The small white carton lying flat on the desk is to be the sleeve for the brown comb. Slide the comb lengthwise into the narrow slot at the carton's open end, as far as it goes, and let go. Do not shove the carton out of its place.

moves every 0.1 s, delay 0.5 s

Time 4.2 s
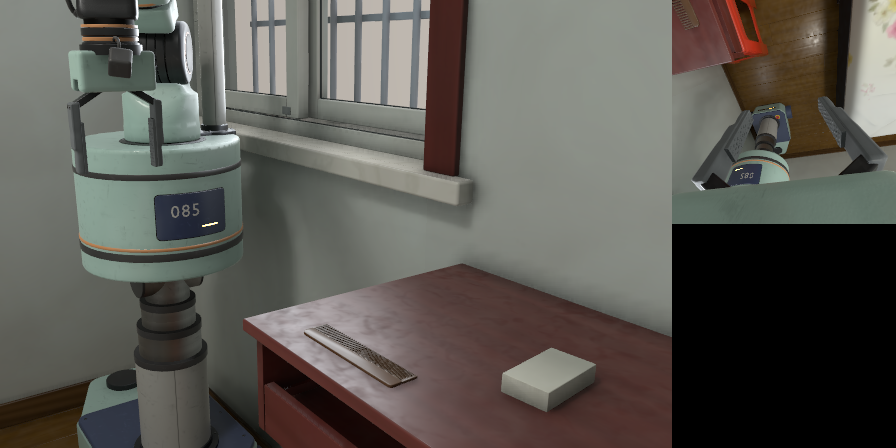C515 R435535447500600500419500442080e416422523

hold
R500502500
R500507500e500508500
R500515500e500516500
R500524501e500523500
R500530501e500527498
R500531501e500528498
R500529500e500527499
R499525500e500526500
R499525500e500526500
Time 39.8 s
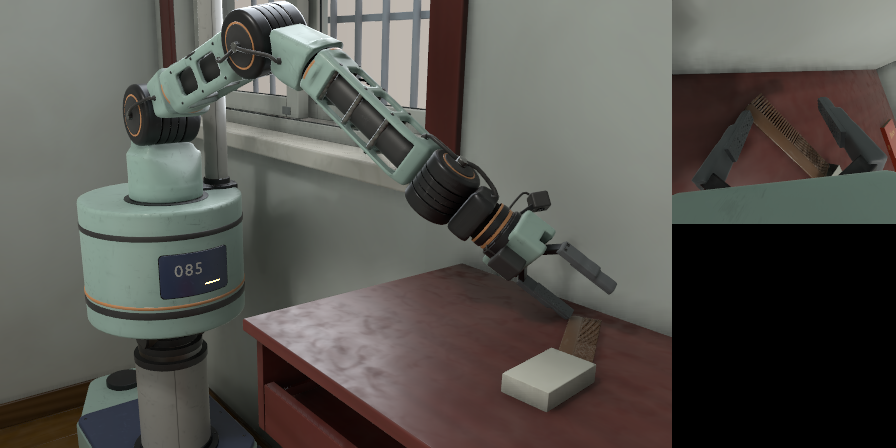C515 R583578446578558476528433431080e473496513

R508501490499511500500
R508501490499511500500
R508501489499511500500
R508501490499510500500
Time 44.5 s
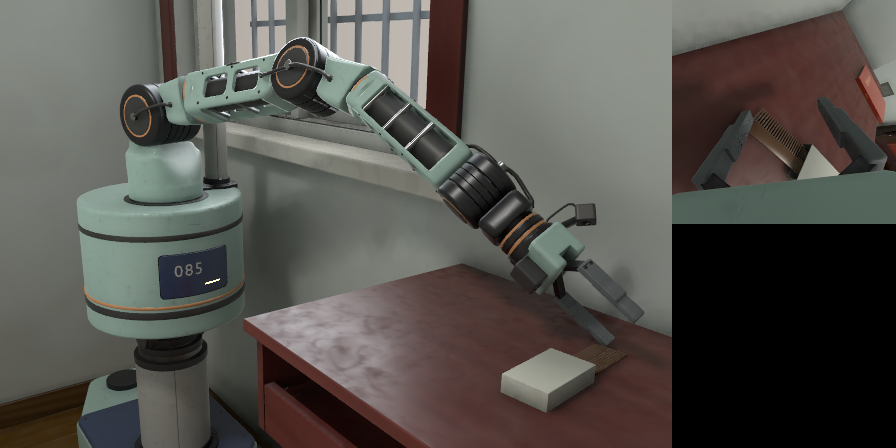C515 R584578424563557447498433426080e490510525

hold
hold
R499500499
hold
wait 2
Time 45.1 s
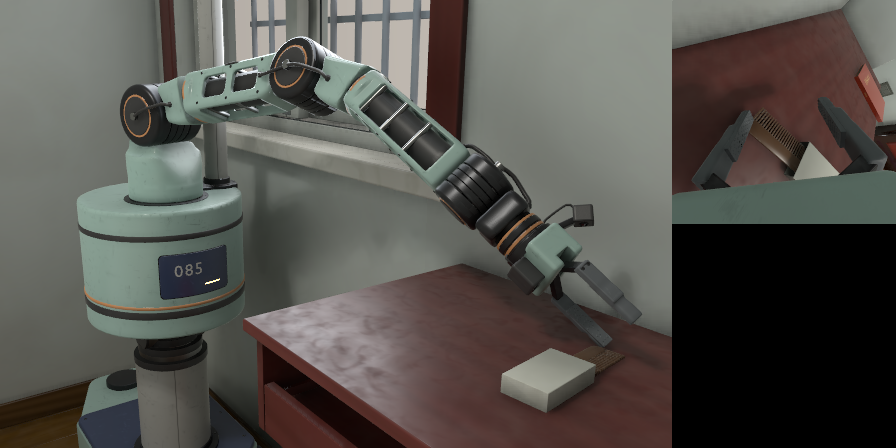C515 R583578423563557447499433426080e490510524

R502495504
R503488508
R500475514e500472510
R493464516e494457512
R485456519e486443512
R479456521e480440512
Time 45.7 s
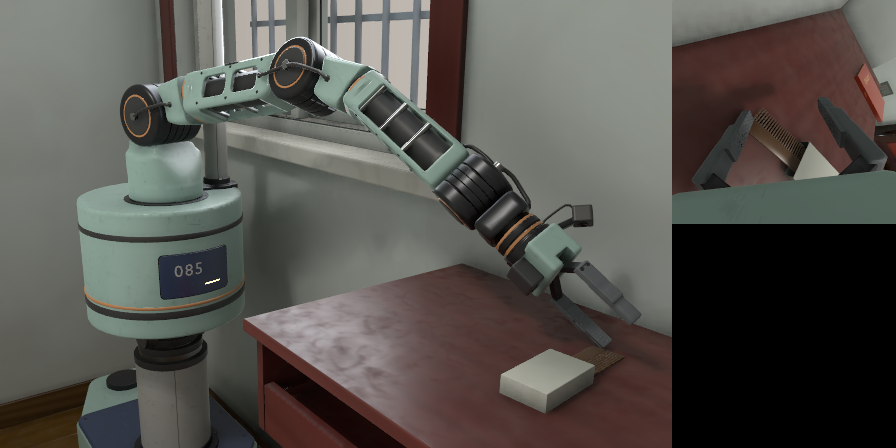C515 R583578423563557447499433426080e490510524

R478464520e479447510
R481474516e481461507
R489486510e488478504
Re495490502
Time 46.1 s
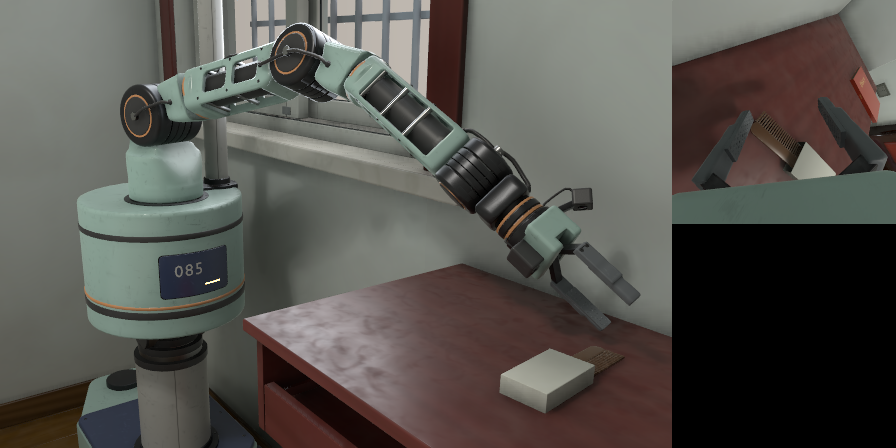C515 R582571426563557447499433426080e489502527

R498498501
hold
hold
hold
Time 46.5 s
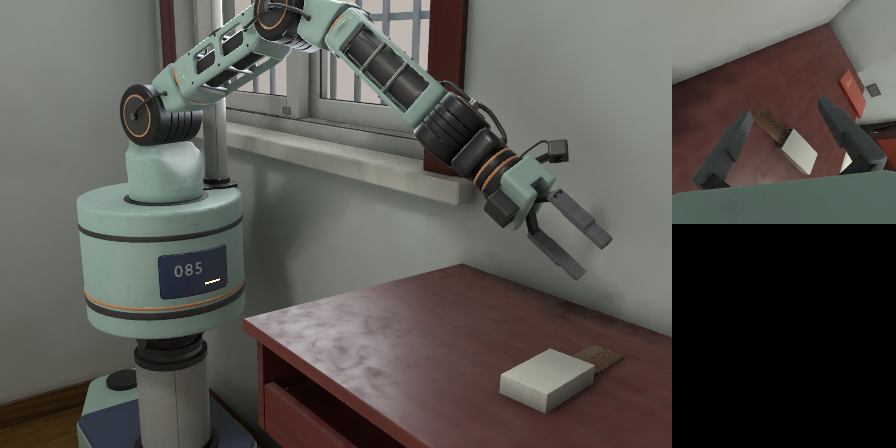C515 R575557433563557447498433426080e481482531

hold
hold
hold
hold
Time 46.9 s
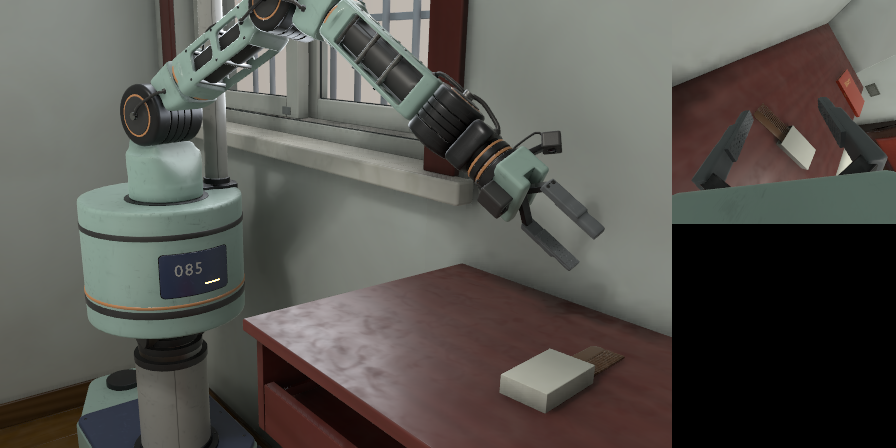C515 R575556434563557447499433426080e481481531

hold
hold
hold
hold
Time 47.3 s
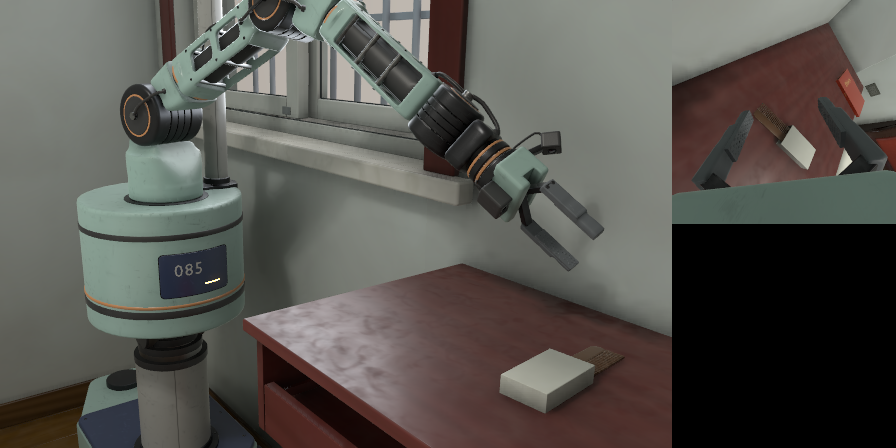C515 R574557434563557447499433426080e481481531

hold
hold
hold
hold
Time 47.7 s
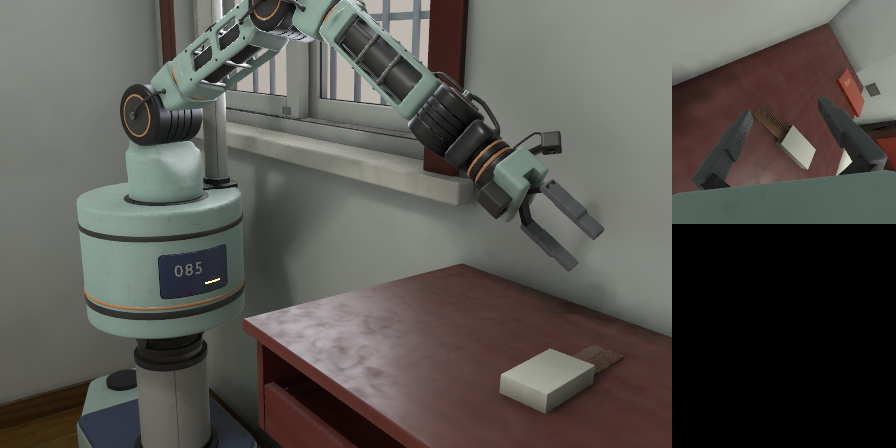C515 R574557434563557447499433426080e481481531

done
